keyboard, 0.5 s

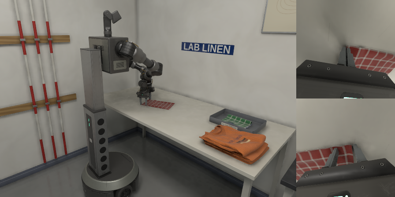R -42 723 1949, 3 100 -1, -92 4 39, 47. L 25 711 2102, 11 99 -5, 91 -12 -39, 2. Base. Camera 736, 0 32 95, 100 -1 0

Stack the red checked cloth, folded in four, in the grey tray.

R> d3 f1 s1 x9 L> x2
